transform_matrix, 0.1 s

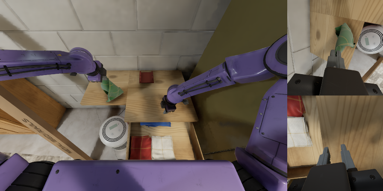R 423 -144 945, 9 6 -99, 99 14 9, 30. L 537 234 1131, 48 0 -88, -88 1 -48, 2. Base. Head 0 54. Camera 123 1 1530, 58 0 -81, 0 -100 0
right matrix: -0.148 0.985 0.087 0.423 0.988 0.143 0.058 -0.144 0.045 0.095 -0.994 0.945; gripper: 0.030
left matrix: -0.007 -0.876 0.481 0.537 -1.000 0.007 -0.002 0.234 -0.001 -0.481 -0.877 1.131; gripper: 0.002
base: 0.000 0.000 0.000
head: -0.001 0.949

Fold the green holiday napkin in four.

right matrix: -0.148 0.985 0.088 0.423 0.988 0.143 0.059 -0.144 0.045 0.095 -0.994 0.945
left matrix: -0.006 -0.901 0.435 0.540 -1.000 0.005 -0.002 0.225 0.000 -0.435 -0.901 1.171; gripper: 0.000
head: -0.001 0.946
